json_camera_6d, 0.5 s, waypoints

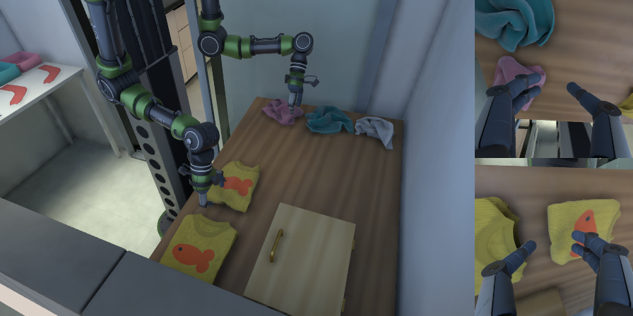R -75 112 940, 20 48 85, 32 -85 41, 55, tips 0 -36 146, 12 35 146, -12 35 147. L 229 -210 1185, 7 72 69, -40 65 -64, 40, tips 0 29 146, 12 -28 147, -12 -28 147. Base. Camera 813, -7 -72 -69
{"right": {"position": [-0.075, 0.112, 0.940], "rotation": [-0.925, -0.197, 0.325, 0.325, -0.854, 0.407], "gripper": 0.055, "thumb": [0.000, -0.036, 0.146], "index": [0.012, 0.035, 0.146], "middle": [-0.012, 0.035, 0.147]}, "left": {"position": [0.229, -0.210, 1.185], "rotation": [0.912, 0.236, -0.335, -0.404, 0.653, -0.641], "gripper": 0.040, "thumb": [0.000, 0.029, 0.146], "index": [0.012, -0.028, 0.147], "middle": [-0.012, -0.028, 0.147]}, "base": [0.000, 0.000, 0.000]}

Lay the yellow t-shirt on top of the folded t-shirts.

{"right": {"position": [-0.108, 0.085, 0.958], "rotation": [-0.900, -0.082, 0.429, 0.303, -0.824, 0.479], "gripper": 0.055, "thumb": [0.000, -0.037, 0.146], "index": [0.012, 0.036, 0.146], "middle": [-0.012, 0.035, 0.147]}, "left": {"position": [0.229, -0.210, 1.186], "rotation": [0.912, 0.236, -0.335, -0.404, 0.653, -0.641], "gripper": 0.040, "thumb": [0.000, 0.029, 0.146], "index": [0.012, -0.028, 0.147], "middle": [-0.012, -0.027, 0.147]}, "base": [-0.001, -0.002, 0.000]}
